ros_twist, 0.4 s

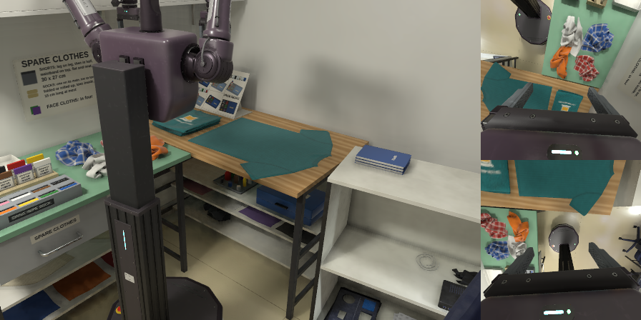R 443 13 1381, 0 0 -100, 0 -100 0, 110. L 354 382 1381, 0 0 -100, 0 100 0, 110. Base. Camera -978 -915 1661, 79 44 -43, 50 -87 2

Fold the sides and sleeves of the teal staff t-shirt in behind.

right_twist: {linear: {x: 0.000, y: -0.001, z: 0.000}, angular: {x: 0.00, y: 0.00, z: 0.00}}
right_gripper: {position: 0.110}
left_twist: {linear: {x: 0.000, y: -0.001, z: 0.000}, angular: {x: 0.00, y: 0.00, z: 0.00}}
left_gripper: {position: 0.110}
cmd_vel: {linear: {x: 0.217, y: 0.016}, angular: {z: -0.140}}
